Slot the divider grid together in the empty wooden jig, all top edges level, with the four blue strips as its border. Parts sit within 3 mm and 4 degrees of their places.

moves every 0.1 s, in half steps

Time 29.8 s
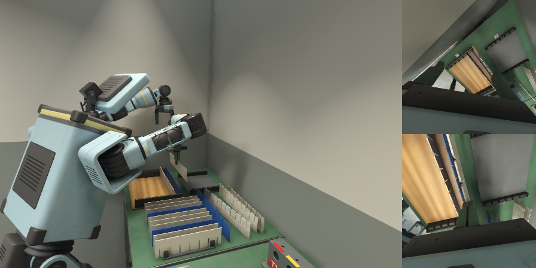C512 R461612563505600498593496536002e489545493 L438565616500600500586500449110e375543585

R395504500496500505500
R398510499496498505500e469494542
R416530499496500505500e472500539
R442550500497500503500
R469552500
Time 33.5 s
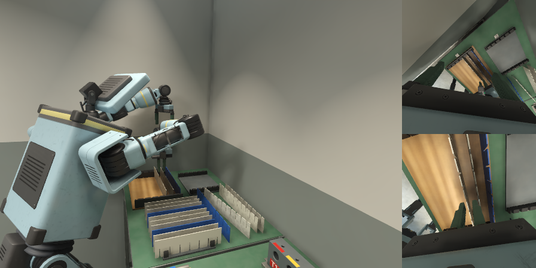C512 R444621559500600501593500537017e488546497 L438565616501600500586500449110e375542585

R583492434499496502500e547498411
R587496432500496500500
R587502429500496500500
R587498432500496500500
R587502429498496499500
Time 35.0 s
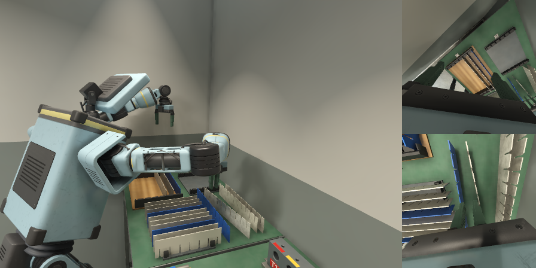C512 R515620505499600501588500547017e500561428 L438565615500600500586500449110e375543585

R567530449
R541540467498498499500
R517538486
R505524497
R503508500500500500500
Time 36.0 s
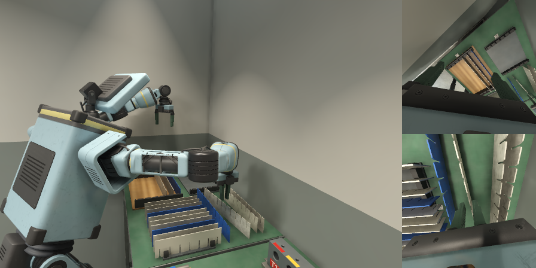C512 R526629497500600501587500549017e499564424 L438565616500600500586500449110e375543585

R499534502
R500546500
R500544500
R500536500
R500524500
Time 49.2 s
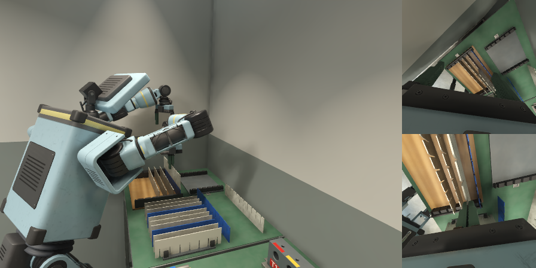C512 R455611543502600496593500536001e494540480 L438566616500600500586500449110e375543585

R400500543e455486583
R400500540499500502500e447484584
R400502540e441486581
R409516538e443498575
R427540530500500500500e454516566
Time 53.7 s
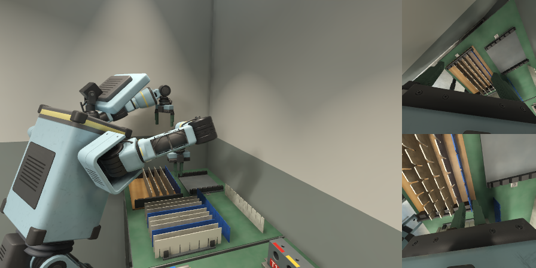C512 R471620538499600501593501535017e499545470 L438566616500600500586500449110e375543585

R603502459e518522426
R605500461e513520432
R603502459e509520437
R603500459e505516441
R603500459500502500500e503516450
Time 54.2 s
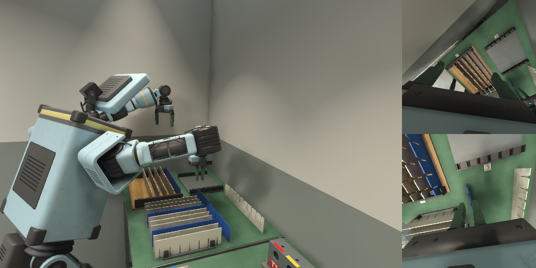C512 R499620528499600501594500535017e502551452 L438565616500600500586500449110e375543585

R603500459e503518460
R603502459e502518470
R603500459e501514477
R602500461e500510484
R602500461e501508493
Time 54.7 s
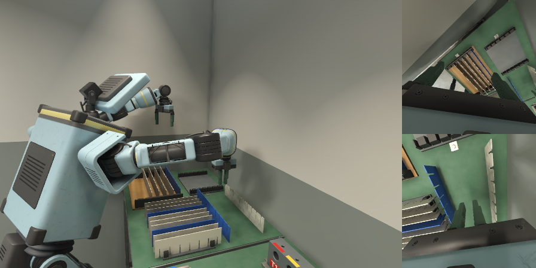C512 R527620518499600501594501535017e503555444 L438565616500600500586500449110e375543585

R602504461e502508504
R595514463
R580530468
R550536482
R522538493
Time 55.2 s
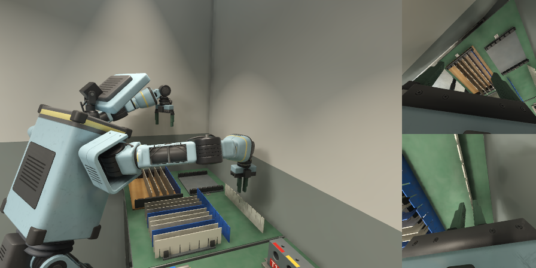C512 R548626510499600501594501535017e504559447 L438565616500600500586500449110e375543585

R507524498
R501510498
hold
hold
hold
R499518502
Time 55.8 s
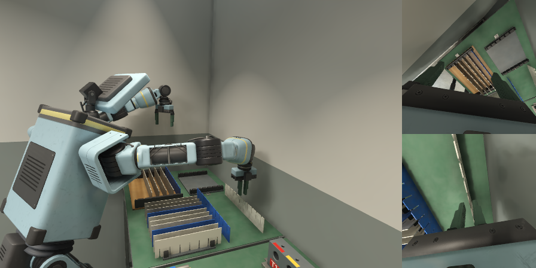C512 R548629510500600501594500535017e504560447 L438565616500600500586500449110e375543585

R499536502
R500546500
R502544501
R500536500
R500524500
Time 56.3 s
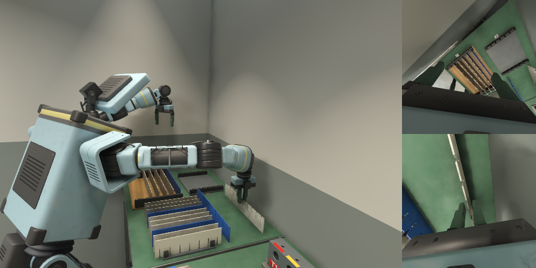C512 R548640510499600501594500535017e504564449 L438566616500600500586500449110e375543585

R500512500
hold
hold
hold
R500500500500502500482
hold
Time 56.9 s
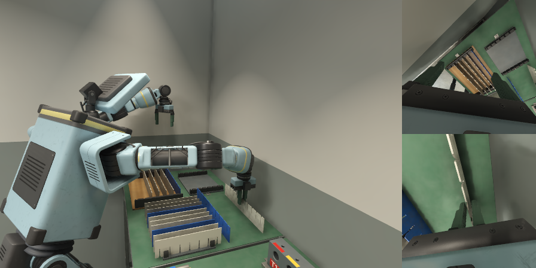C512 R548641510499600501594500534006e504565449 L438565616500600500586500449110e375543585

hold
hold
R500490500
R500472500
R499448502
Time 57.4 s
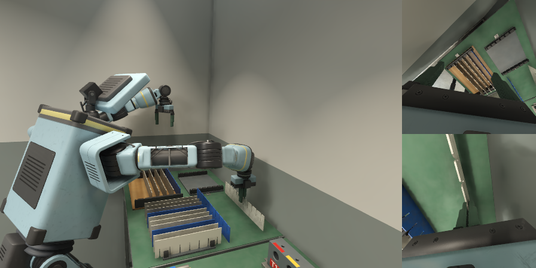C512 R548637510499600501594500534002e504564449 L438566616500600500586500449110e375543585

R499424502e495466490
R493410502
R482404506
R461422512
R432450524
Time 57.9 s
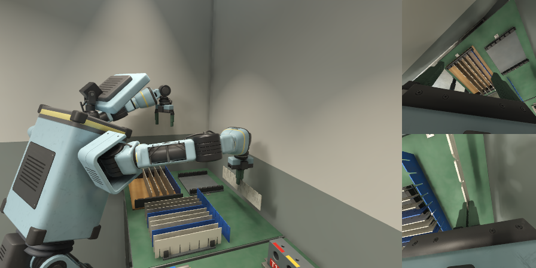C512 R542615512500600501594500534002e503555445 L438565615500600500586500449110e375543585

R410476531497498500500
R399492535e495484493
R395498536e497486503
R395500536500500500500e498486509
R395500536e498486517
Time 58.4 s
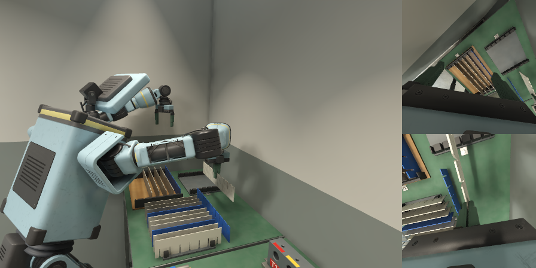C512 R514613521501600500594499535002e502551444 L438565615500600500586500449110e375543585

R397500538499500502500e498480527
R395500536499500502500
R395498536
R395500536499498502500
R395500536e492478559
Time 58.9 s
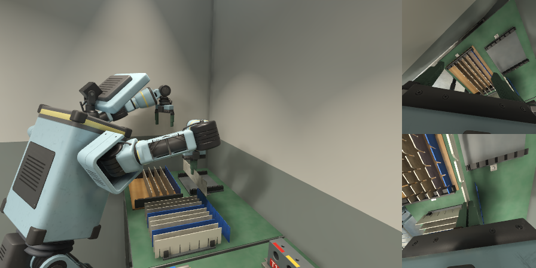C512 R485613530500600498594500535002e501547454 L438566615500600500586500449110e375543585

R395500536498500499500e487470565
R395498536498500499500e484472568
R396498535e479476574
R396500535e472476579
R395500536
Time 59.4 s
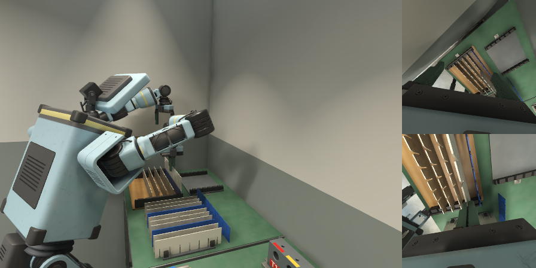C512 R456613539501600497594500535002e495539474 L438565615500600500586500449110e375543585

R395500536499498502500
R398500536
R397500538500500500500e447480584
R395500536500500500500
R396502535
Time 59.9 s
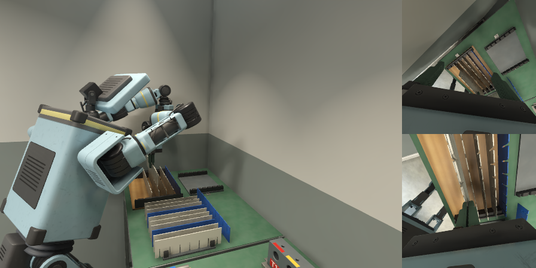C512 R428613548501600496593500536002e482534497 L438565616500600500586500449110e375543585

R407516531
R425540526500500500500
R450552518
R477548509
R496534502500500500500
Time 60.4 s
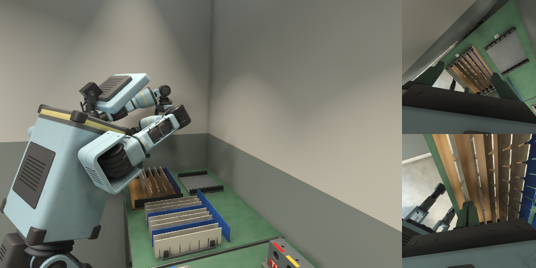C512 R413623553502600495593500536002e470539512 L438566616500600500586500449110e375543585

R500518500
hold
R500500500
hold
hold
R501510498e497502503
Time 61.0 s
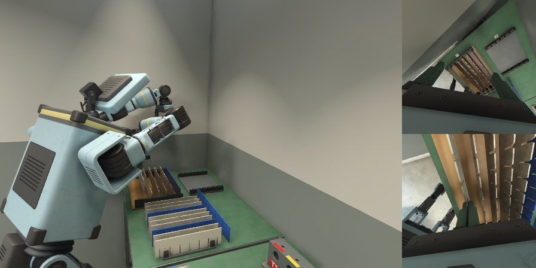C512 R413625553502600495593500536002e470540513 L438565616500600500586500449110e375543585

R500520500e496502505
R499524504
R499524507
R498520506502500501500
R497518503503500503500
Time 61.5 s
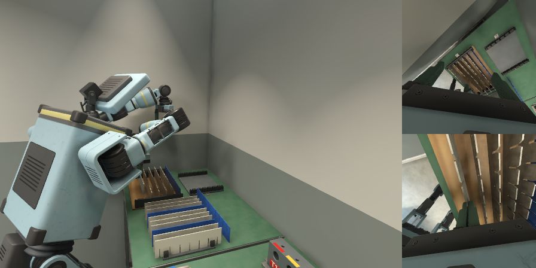C512 R413631553501600495593501536002e469542514 L438565615500600500586500449110e375543585

R499520504506498502500
R500524503506498502500
R499528502506500502500
R500530500504500501500
R500524500
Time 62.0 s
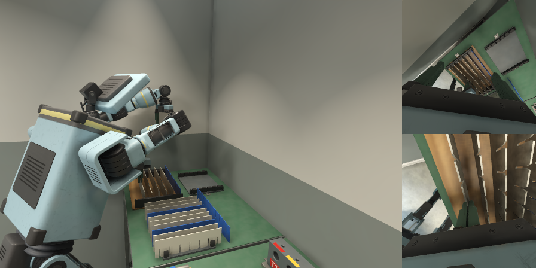C512 R413638553500600500593500536002e471545515 L438565615500600500586500449110e375543585

R500516500502500501500
hold
hold
hold
R499500502500500500515
hold
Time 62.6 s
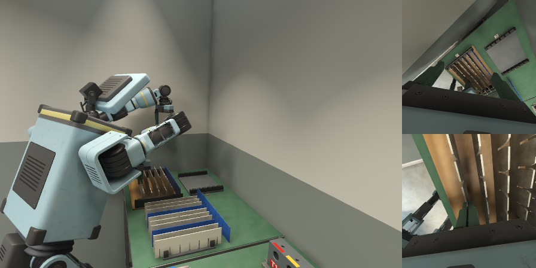C512 R413639553499600500593501536002e471547515 L438565616500600500586500449110e375543585

hold
hold
R501488498
R501466498
R504442498
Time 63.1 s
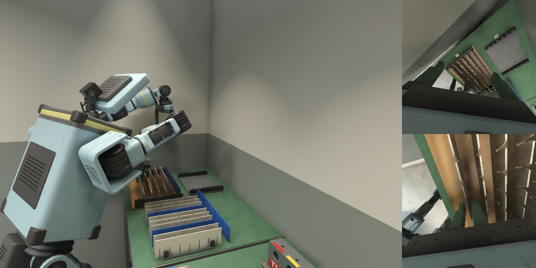C512 R413636553499600500593501536017e471545514 L438565616500600500586500449110e375543585

R511422493
R528426479e526454451
R555448463e543464434
R574472450
R585490444
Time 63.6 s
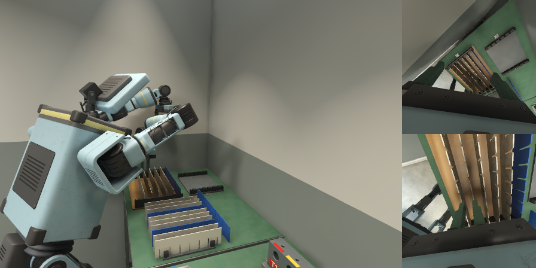C512 R424620546499600501593500536017e481536500 L438565616500600500586500449110e375543585

R589498442
R589502442e555508405
R588502444e546508403
R589500442e540512398
R589500442
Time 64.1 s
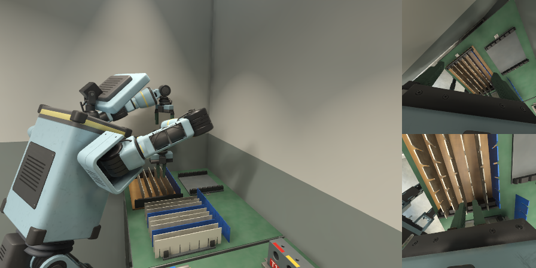C512 R449620531499600501593501536017e495539473 L438566616500600500586500449110e375543585

R588500441
R589500442
R589502442e519550392
R589502442
R588502441
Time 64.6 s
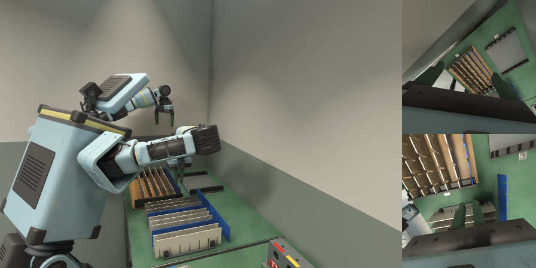C512 R474620515499600501593501536017e502550444 L438565616500600500586500449110e375543585

R588500444e495552411
R589500442
R589500442
R589500442
R582510447
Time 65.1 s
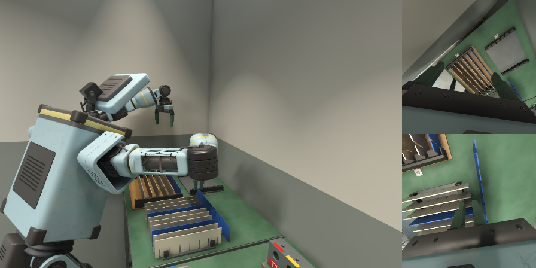C512 R498620500499600501593500536017e498562422 L438565615500600500586500449110e375543585

R573526452
R553538466
R528540482
R510530495
R501514498
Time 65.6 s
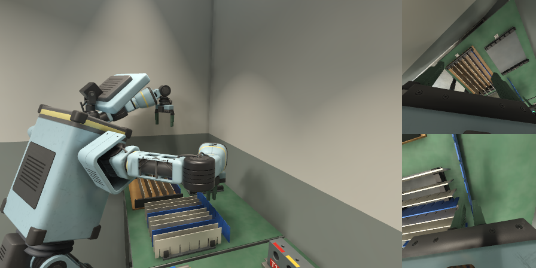C512 R510628493499600501593500536017e496567416 L438565616500600500586500449110e375543585

R500504500
hold
hold
hold
R499518502
R502536501
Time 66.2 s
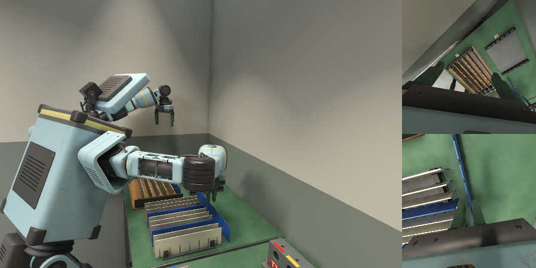C512 R510631493500600501593500536017e496568416 L438565616500600500586500449110e375543585

R502544501
R500544500
R498536499
R500524500
hold
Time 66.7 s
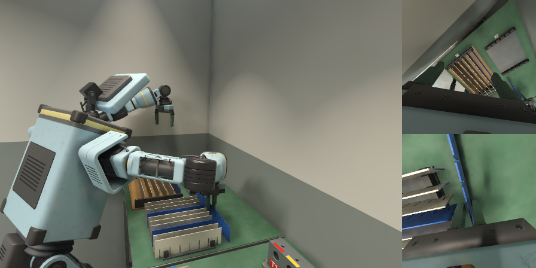C512 R510640493500600501593500536017e497569418 L438565615500600500586500449110e375543585

hold
R500500500
hold
R500500500500500500483
hold
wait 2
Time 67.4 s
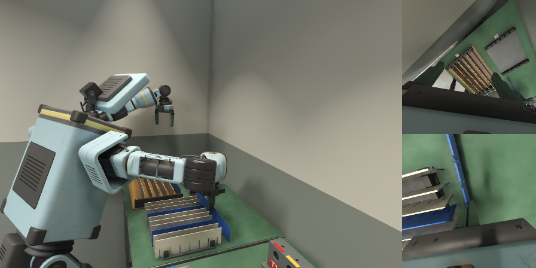C512 R510641493500600501593500536002e497569418 L438565616500600500586500449110e375543585

R500498500
R500484500
R500464500
R500440500
R499422502
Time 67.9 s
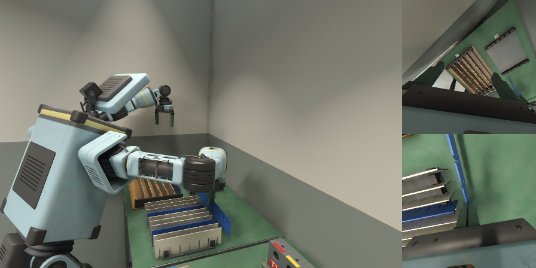C512 R510631493500600501593500536002e496568416 L438565616500600500586500449110e375543585

R493410505
R484410510
R459430523
R438456536497500500500e510470532
R421478546e516468546
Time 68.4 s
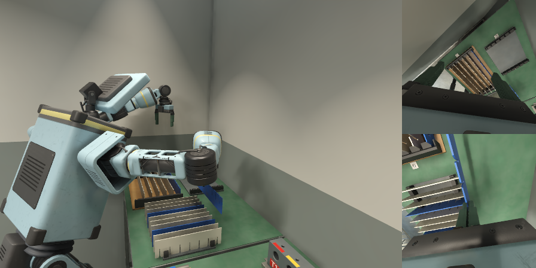C512 R500613499500600500593500536002e498563420 L438565615500600500586500449110e375543585

R412492551e515464553
R408502553500500500500e516466561
R408500553500500500500
R409500551
R410498552499500502500
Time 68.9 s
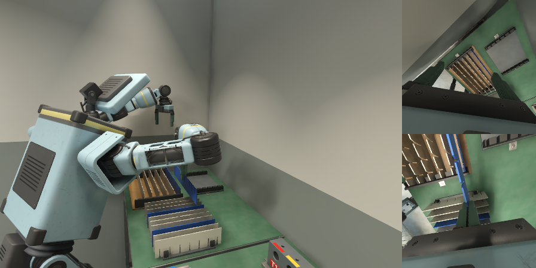C512 R475612512501600499593500536002e502554437 L438565615500600500586500449110e375543585

R409500554
R408500553e495460601
R408500553500500500500e487458605
R410500552498500499500
R409500551
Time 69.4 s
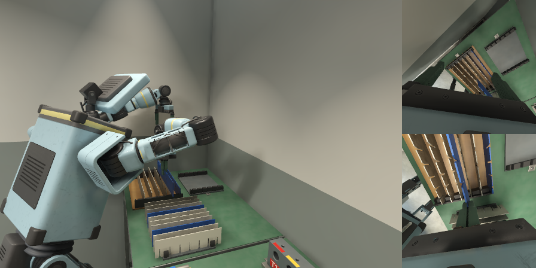C512 R450613525501600497593500536002e499544466 L438566616500600500586500449110e375543585

R409498554
R408500553499500502500e457480605
R410500552e447480602
R410498552500500500500e443482594
R409500551500500500500e439490590
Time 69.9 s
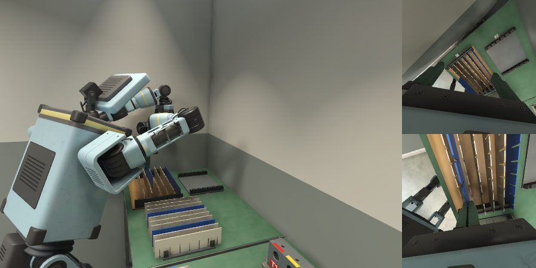C512 R424612539501600496593500536002e486539494 L438565616500600500586500449110e375543585

R409504551e433498587
R413510549e431504580
R431528541500500500500e441512566
R451548529e454526553
R474552515e474524533
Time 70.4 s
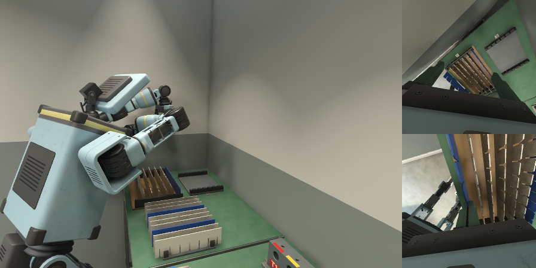C512 R405620549502600495593500536002e470541514 L438566616500600500586500449110e375543585

R490540505500500500500e491518516
R499522502
R500510500
hold
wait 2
R502510501
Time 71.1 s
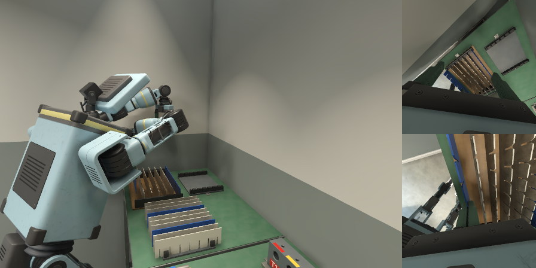C512 R405624549502600495593500536002e468544516 L438565616500600500586500449110e375543585

R502522501
R499526504
R496524507
R498520506502500501500
R499518504504500501500
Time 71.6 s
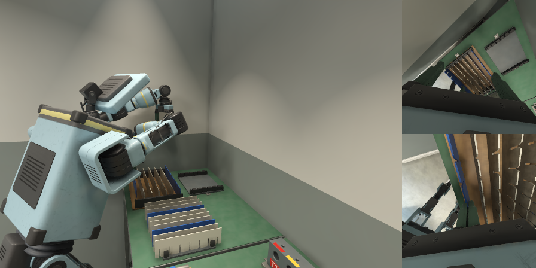C512 R404630550501600495593501536002e467548518 L438565615500600500586500449110e375543585

R500520503506500502500
R499524502507500504500
R499528502506500502500
R500530500504500501500
R500524500
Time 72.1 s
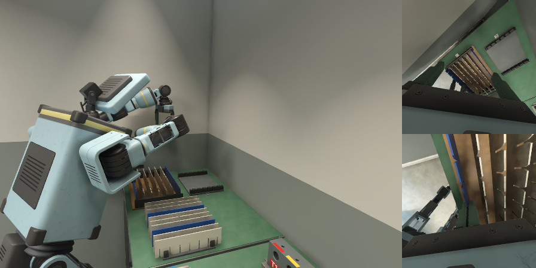C512 R405637550500600500593500536002e469551518 L438565615500600500586500449110e375543585

R500516500
hold
hold
hold
R500500500500500500515 L506480502505500494500
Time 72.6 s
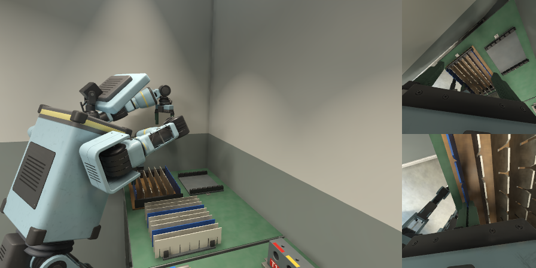C512 R405639550500600500593500536002e469552518 L438565616500600500586500449110e375543585

R500498500 L512456508510500485500
R500484500 L518430510517500477500
R500466500 L522416514519500472500
R500446500e503466487 L525406514522502469500
R500432500 L527404515522502469500
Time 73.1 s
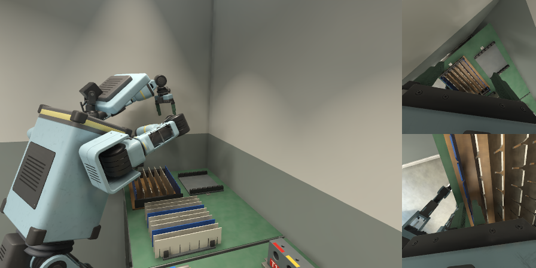C512 R405632550500600500593500536017e469548517 L443547618521597515585489448110e371534584

R500428500 L525402514522500469500
R498436499 L525404514523500470500
R500450500 L525406514523500470500
R500466500 L524412512522500471500
R500484500 L518430510517500477500
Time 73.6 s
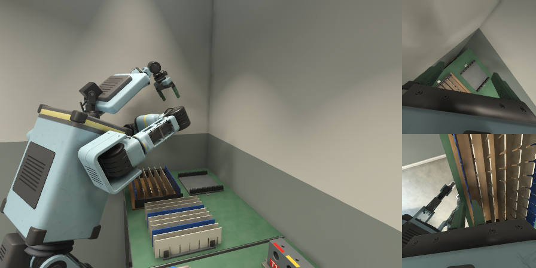C512 R405617550500600500593500536017e470540513 L449521622546582534580478444110e370524577

L513452506510500485500
L507476504505500491500
hold
R499500502
hold
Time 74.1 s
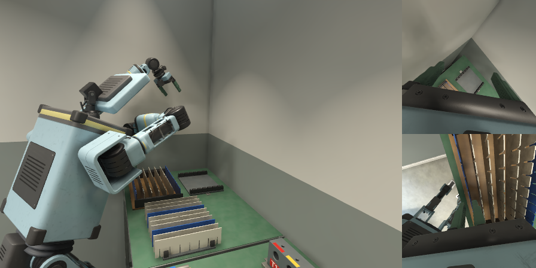C512 R405616550500600500593500536017e470540513 L451515623552576538578474443110e370522575

B499501500
B496505500
B490512500
B483519501
B478526501
